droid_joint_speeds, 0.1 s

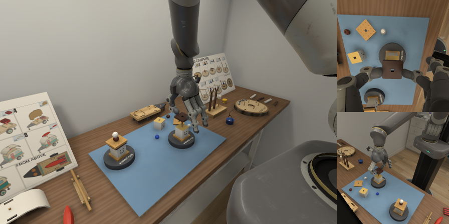R joints -42 42 -52 113 29 57 113, 557 -1 939, 0 0 -100, -96 -29 0, 43, tips 0 -35 158, 30 94 176, 0 31 160, -30 95 176. Torso joints 797. Base. Camera 48 324 1297, 78 -39 -49, -45 -89 0

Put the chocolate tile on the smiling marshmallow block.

[0.03, 0.07, 0.07, 0.01, 0.10, -0.08, -0.01, 0.81, 0.000, 0.000, 0.000, 0.000, 0.000, 0.000, 0.000, 0.000, 0.000, 0.000, 0.000, 0.000, 0.000, 0.000, 0.000, 0.00]
